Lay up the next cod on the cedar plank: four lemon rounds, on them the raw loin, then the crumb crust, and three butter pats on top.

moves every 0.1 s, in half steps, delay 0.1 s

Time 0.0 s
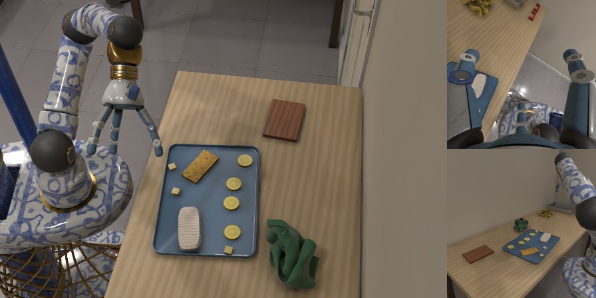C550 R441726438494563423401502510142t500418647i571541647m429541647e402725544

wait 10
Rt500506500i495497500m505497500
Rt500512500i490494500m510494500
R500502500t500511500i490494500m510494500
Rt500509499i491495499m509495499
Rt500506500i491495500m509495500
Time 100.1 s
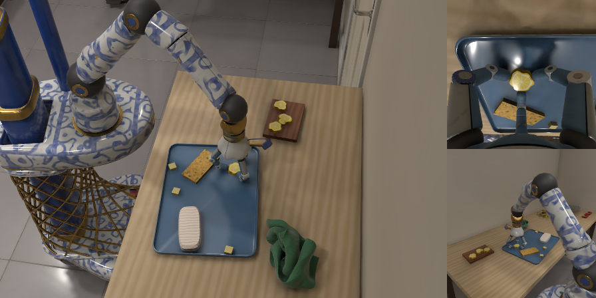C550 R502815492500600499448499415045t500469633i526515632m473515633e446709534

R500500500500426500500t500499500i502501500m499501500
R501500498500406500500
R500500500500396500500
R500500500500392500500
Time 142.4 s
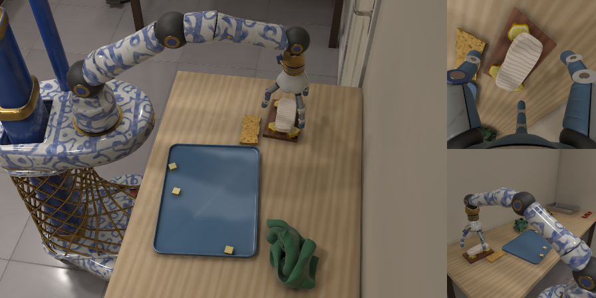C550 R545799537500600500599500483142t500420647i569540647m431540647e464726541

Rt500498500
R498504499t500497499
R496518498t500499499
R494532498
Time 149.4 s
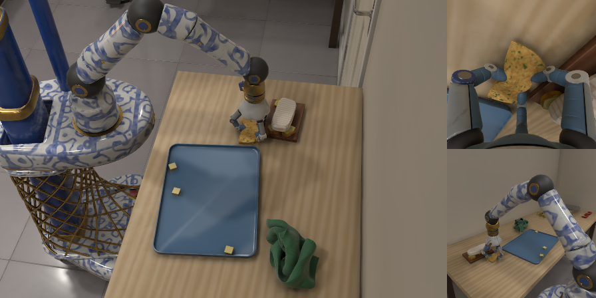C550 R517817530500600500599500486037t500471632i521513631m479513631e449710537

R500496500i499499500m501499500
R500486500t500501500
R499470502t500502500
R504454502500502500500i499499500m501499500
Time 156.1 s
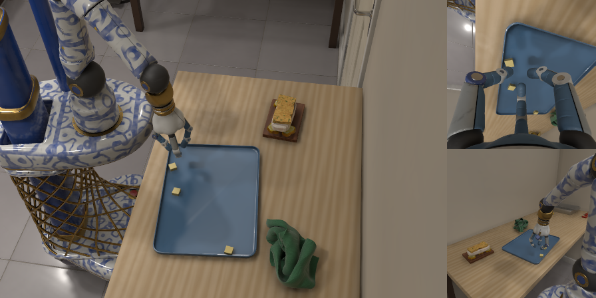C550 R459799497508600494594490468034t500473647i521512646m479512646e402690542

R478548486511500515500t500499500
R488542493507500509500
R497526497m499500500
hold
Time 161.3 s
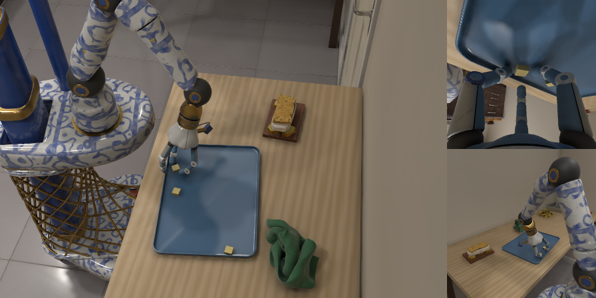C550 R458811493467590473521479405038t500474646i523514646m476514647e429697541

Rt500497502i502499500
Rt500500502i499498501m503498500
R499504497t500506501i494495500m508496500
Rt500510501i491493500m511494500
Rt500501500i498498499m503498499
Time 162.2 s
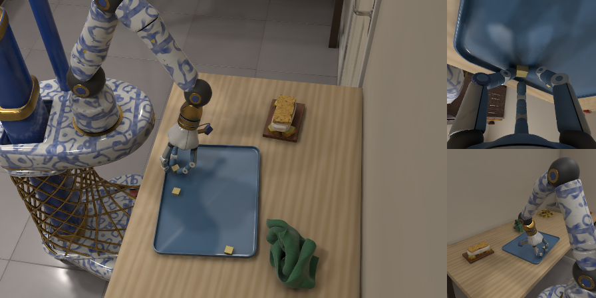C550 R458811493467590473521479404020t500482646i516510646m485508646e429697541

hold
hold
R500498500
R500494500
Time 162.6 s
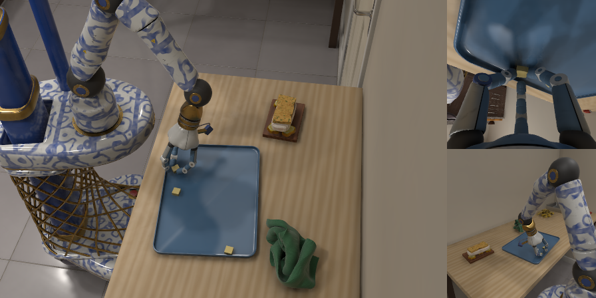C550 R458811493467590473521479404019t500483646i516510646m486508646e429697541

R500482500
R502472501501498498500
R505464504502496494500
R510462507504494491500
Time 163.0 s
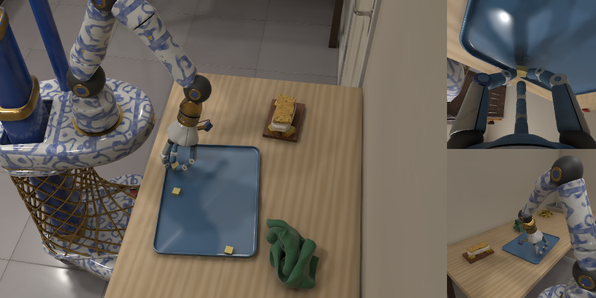C550 R458806493469591473522479405018t500483646i515510646m486508646e425695541

R515462511503490482500
R519464512504484476500
R522466516505480472500
R527470518506478470500
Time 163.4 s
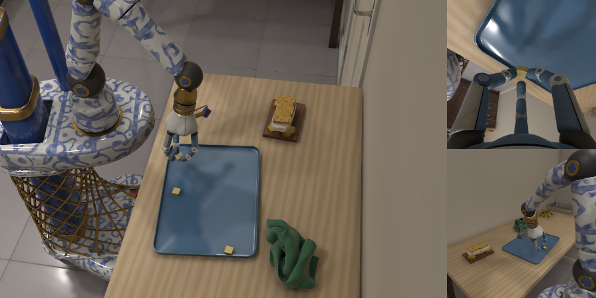C550 R463798496486595473528478407018t500483646i515509646m486508646e412691543

R529476519504476471500
R529478519499476471500
R530482521499474471500
R534484523498474473500
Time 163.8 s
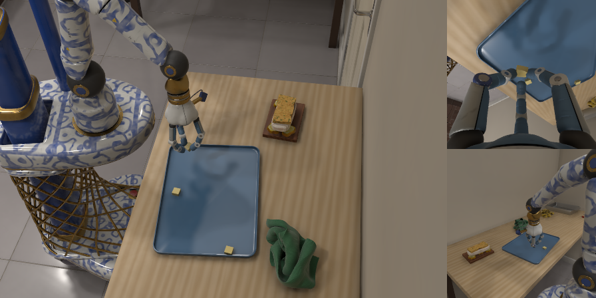C550 R470794500511596474539472412018t500483646i515509646m486508646e400690544

R536484524499472476500
R539484525499468478500
R541486526497466481500
R543488527495466485500
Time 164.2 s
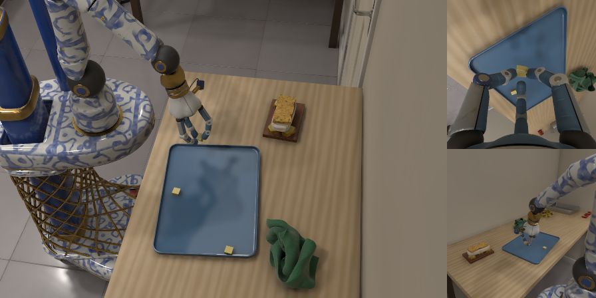C550 R478791505531592478552464423018t500483646i515509646m486508646e395689545

R545490528494464489500
R544490530493464491500
R547492528492464494500
R548492529490464498500
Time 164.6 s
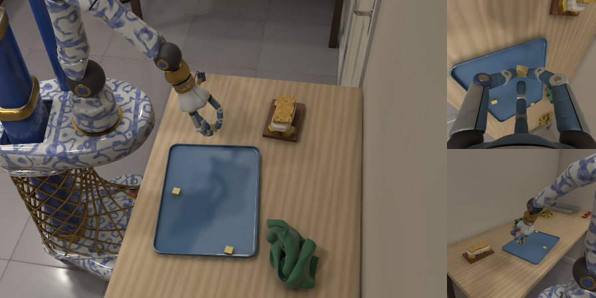C550 R488789511542589483568456441018t500483646i515509646m486508646e396689545

R548494529489464500500
R546494530488464502500
R546496530488464502500
R547496528487464501500
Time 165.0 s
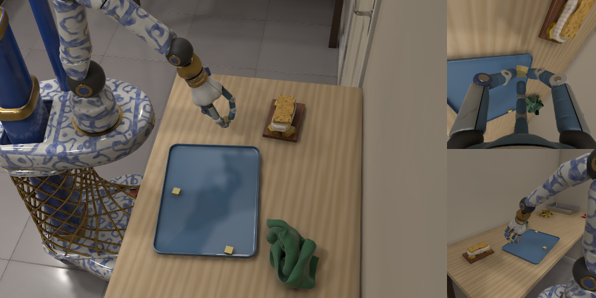C550 R498787518545588487581453464018t500483646i515509646m486508646e403690545

R547496528487464501500
R546498530487464501500
R548498531487464501500
R547498528486466503500
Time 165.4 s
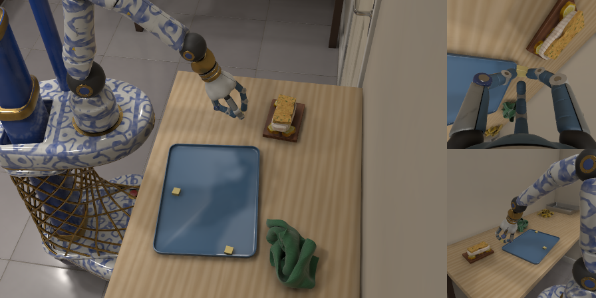C550 R508787524547588490587452491018t500483646i515509646m486508646e410691546

R547500528485466505500
R548502529485466505500
R550502530483466504500
R551502533483466504500
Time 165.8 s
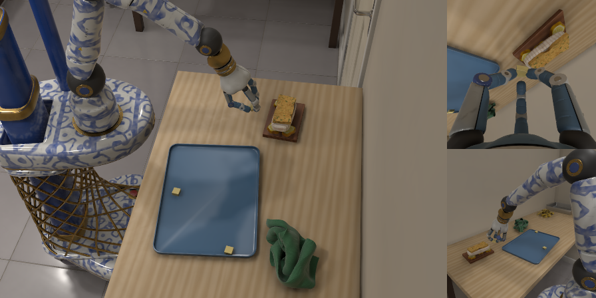C550 R518787530546588491588456518018t500483646i515509646m486508646e418693548

R553504533481468503500
R555506534480468502500
R556510537480470502500
R556512537478472501500
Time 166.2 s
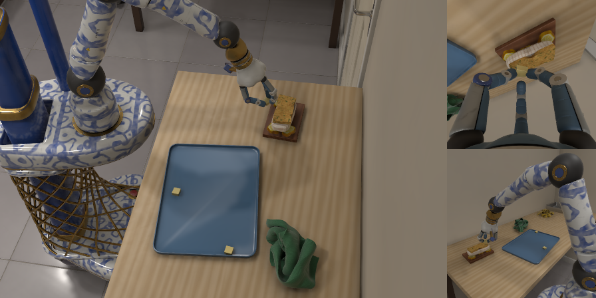C550 R529789537546588490582463544018t500483646i515509646m486508646e428697550

R558516538476474501500
R555520534477476499500
R547524528481480498500
R534526523484486497500
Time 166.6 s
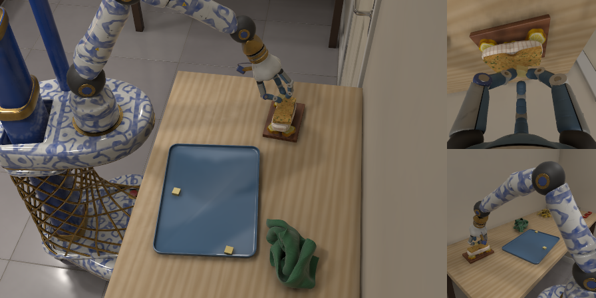C550 R541793544548586484572472563018t500483646i515509646m486508646e438702556

R522524516
R512520507496498498500
R504512500
hold
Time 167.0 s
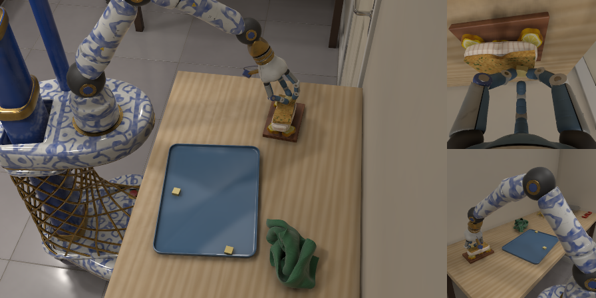C550 R544797546549585482570474566018t500483646i515509646m486508646e442705558

hold
hold
hold
R500498500t500498500i502500500m498502500
R500494500t500493501i506503501m493504501
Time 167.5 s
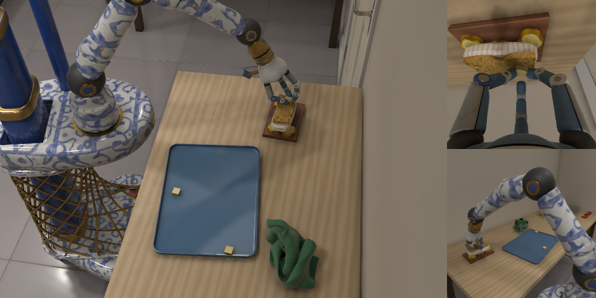C550 R544797547549585482570474566019t500482646i515509646m486508646e441705558

R498490499t500490501i509505501m490506501
R491480492t500492500
R479472482
R464470467504500500500
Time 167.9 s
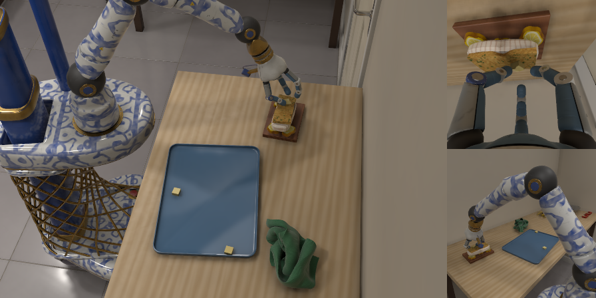C550 R542793545549585482570474566039t500472647i524514647m476513647e439703557

R449472452509498499500
R433476437511498500500
R424480429510498502500
R418486426
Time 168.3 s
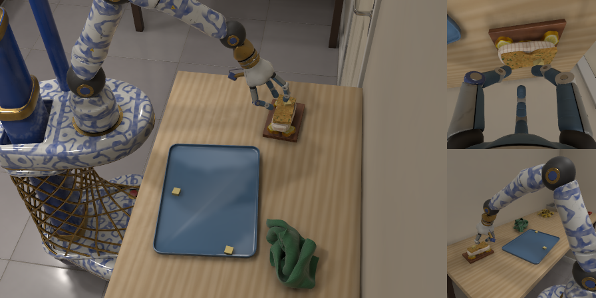C550 R529788533550586488569469565040t500472646i524514647m476514647e426696548

R417490425503500503500
R417494425500502504500
R417496425498504506500
R417500425493506506500
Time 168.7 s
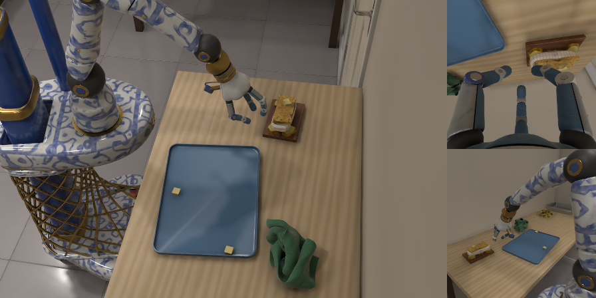C550 R512787517548587488570470564040t500472646i524514647m476514647e413692544

R418502426491506507500
R419504424491506507500
R419506424491506507500
R417510425490506509500
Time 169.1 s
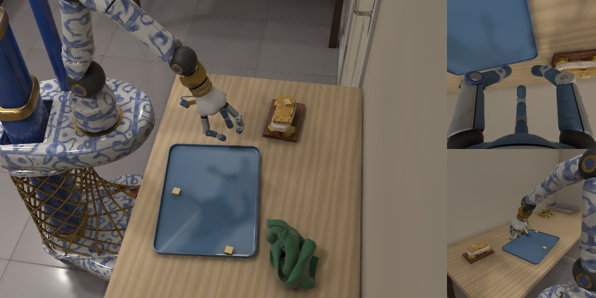C550 R494788501544588480574477563040t500472646i524514647m476514647e404690544

R417514425490504509500
R419518424492504508500
R421522425496504505500
R422528428501502503500
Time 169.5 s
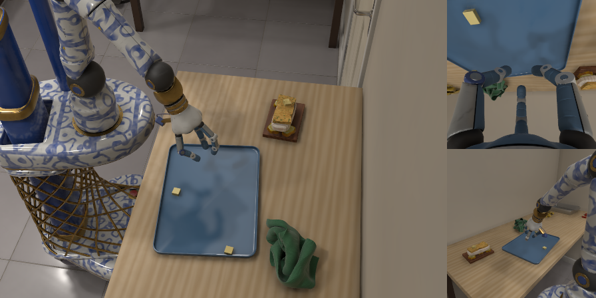C550 R477791486540588475576483562040t500472646i524514647m476514647e399690543

R425536431504500500500
R436546440507500499500
R450552453508498497500
R469550470506498496500
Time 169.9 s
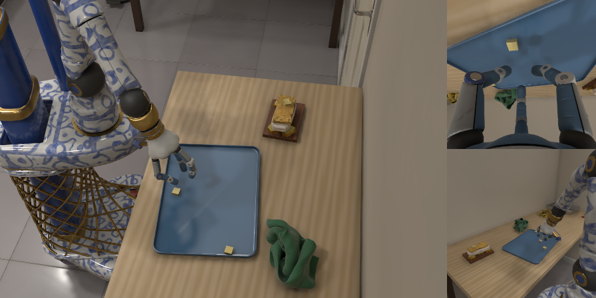C550 R463800474541589480576479561040t500472646i524514647m476514647e404691538

R486544483
R496526494
R498508499500500500500
hold
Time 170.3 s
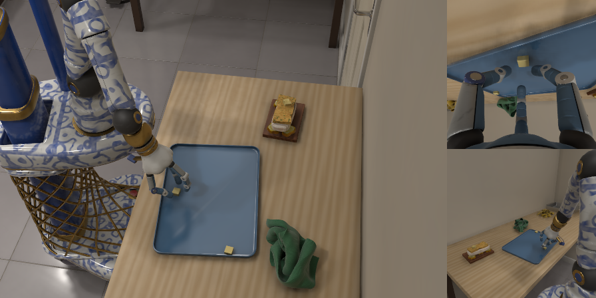C550 R461806472542589481576477561040t500472646i524514647m476514647e408692533

R500500500
hold
hold
R498504506
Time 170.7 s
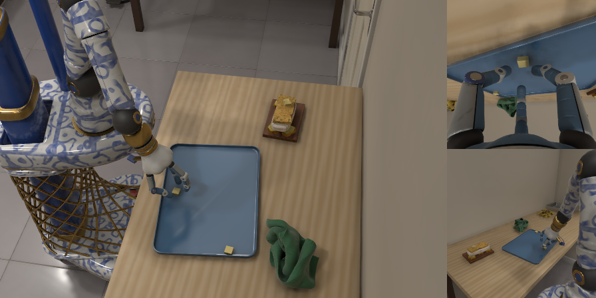C550 R461806472542589481576477561040t500472646i524514647m476514647e408692533

R496512509
R497516507
R498518504
R500516500
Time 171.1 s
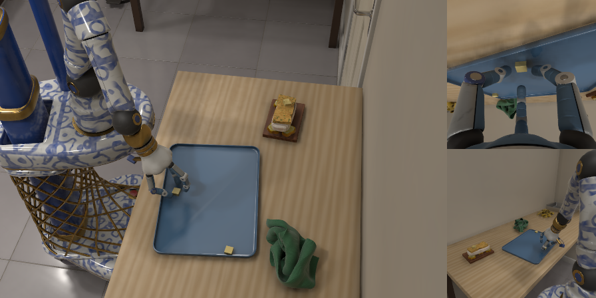C550 R461809473542589481576477561040t500472646i524514647m476514647e409692532

R500512500
R500506500
hold
Rt500499501i501499500
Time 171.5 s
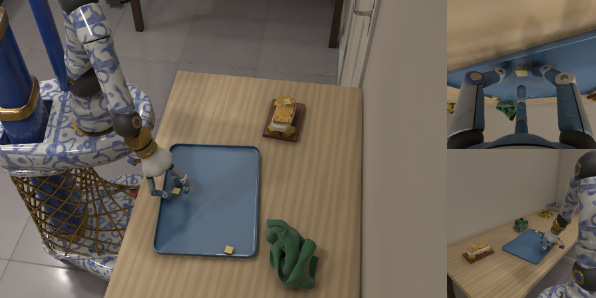C550 R461811473542589481576478561039t500473646i523514647m476514647e410693531

hold
Rt500501501i498497500m503499500
Rt500506501i493495500m508496500
Rt500511501i490494500m511494500
Rt500502500i497498499m503498499
Rt500502499i496498498m503498498
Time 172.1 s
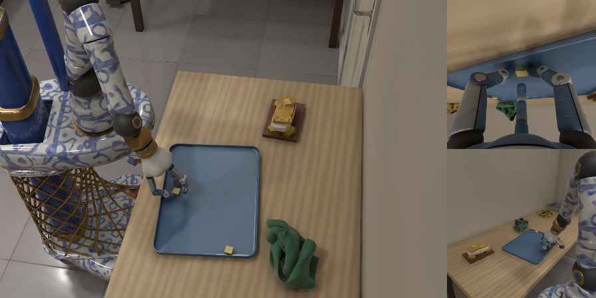C550 R461811473541589481576478561022t500481647i517510647m484510647e410693531

Rt500502499i496497499m503498499
hold
R500502500
hold
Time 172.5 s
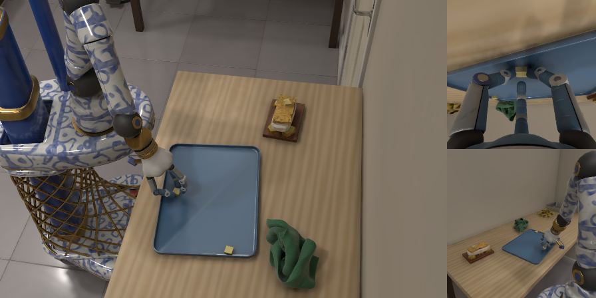C550 R461811473542589481576477561018t500482646i515509647m486508646e410693531

hold
R502502501
hold
Rt500501500
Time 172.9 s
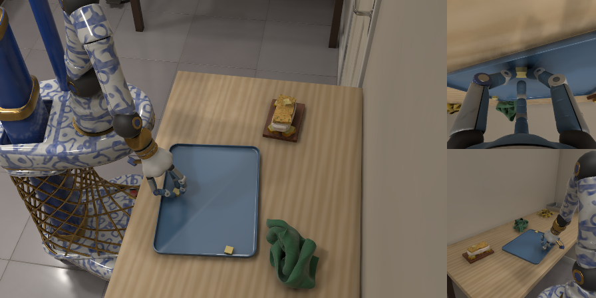C550 R461811473542589481576478561017t500482646i514509647m487508646e411693531

hold
hold
R500498500t500501500
R500492500
R502482501
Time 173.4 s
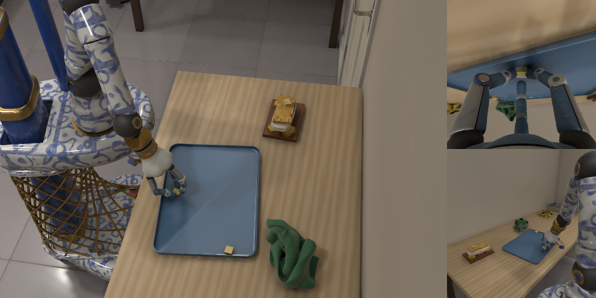C550 R461811473541589481576477561016t500483646i514509647m487508646e410693531

R503472503
R509460508499498502500
R517450516497498503500
R535444530491496505500
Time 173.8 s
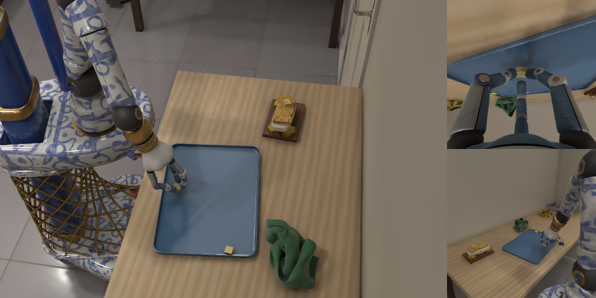C550 R463803475541589481575479562016t500483646i514508647m487507646e405691537

R551442543488492508500
R567450552489488506500
R575458560490486504500
R579468564490484502500
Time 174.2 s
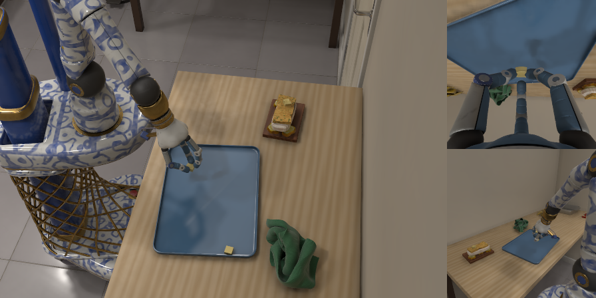C550 R476792485539589476571487569016t500483646i514508647m487507646e400690543

R580474567491480501500m501500500
R583482566496478498500
R583486566499476497500
R584488568499476497500
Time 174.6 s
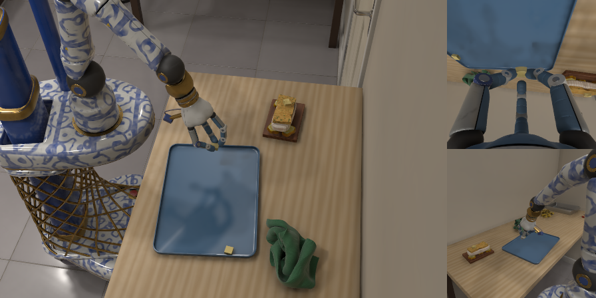C550 R493788499543588479559490580016t500483646i514508647m488507646e404690543

R584492568499476497500t500502500i498499499
R583496566499474497500
R583498566501474498500
R582500567503476497500i498498499m501499500
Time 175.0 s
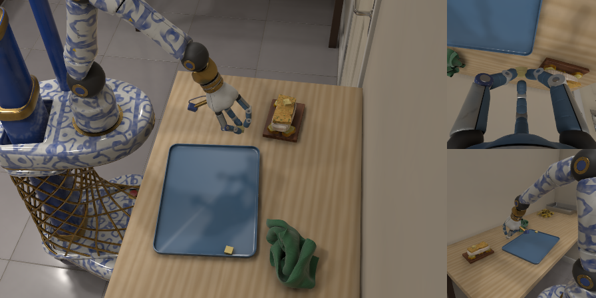C550 R510787513546588486544491589015t500484647i513509646m488507646e414692543

R583504566506476496500
R583510566510476496500
R582514563513476495500t500502499
R577518559515478495500
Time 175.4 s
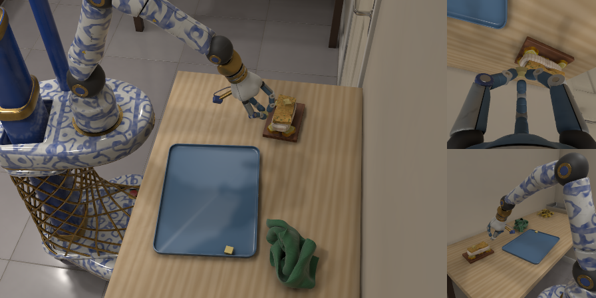C550 R528789527549587500528485595014t500484647i512508646m489507646e426696542

R569520551515482495500
R555526539515486495500
R538528527512490497500
R522526514
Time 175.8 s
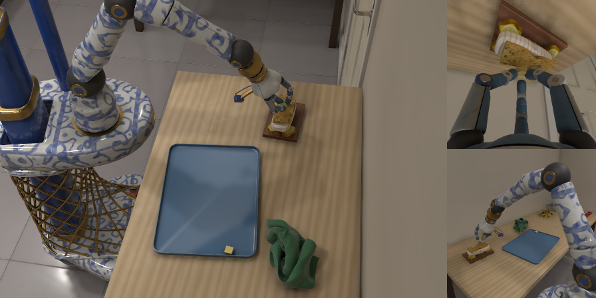C550 R540794537550586513518475595013t500484646i512508646m489507646e437702537

R510522507
R503512503
hold
hold
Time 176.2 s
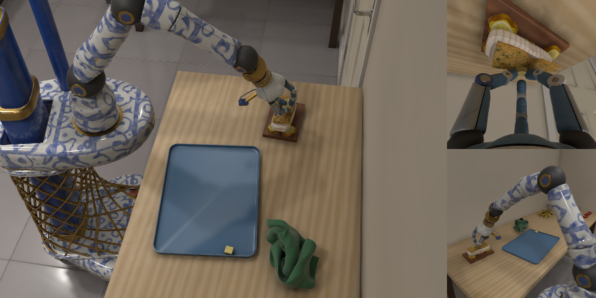C550 R541797538550585514517474595013t500484646i512508646m489507646e439703537

hold
hold
Rt500500499i500499500m499501500
R501498498t500495500i505502500m494503500
R500496500t500490501i510505501m489506501
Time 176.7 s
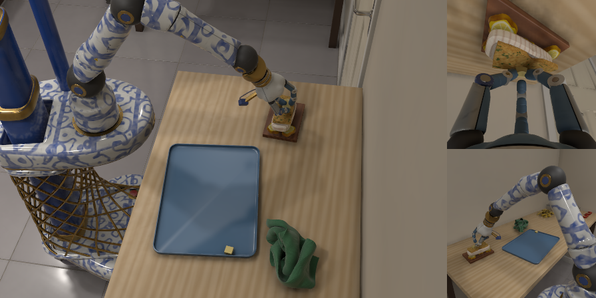C550 R541797538550585514517474595014t500484646i512508646m488507646e439703537

R499492497t500489501i511506501m488506501
R496482490
R490472476i504502500
R481470457497506501500
